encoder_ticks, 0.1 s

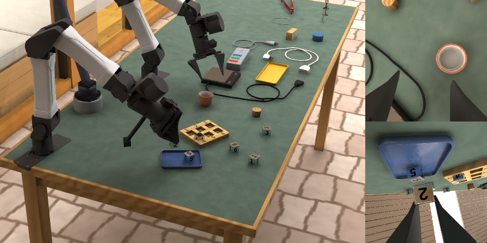R joints 18 2 125 6 66 -21, 431 -123 79, 51 60 -62, -76 65 -1, 24. L joints -18 -26 139 45 75 116, 330 300 98, 42 -13 -90, -71 -67 -23, 75. Camera 1234 -1470 1047, -43 75 -50, 86 51 3
2251,2072,3468,2113,2797,1806,24,1848,1755,3627,2560,2903,3366,75

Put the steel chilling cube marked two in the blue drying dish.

2246,2087,3486,2092,2794,1800,14,1848,1755,3627,2560,2903,3366,75
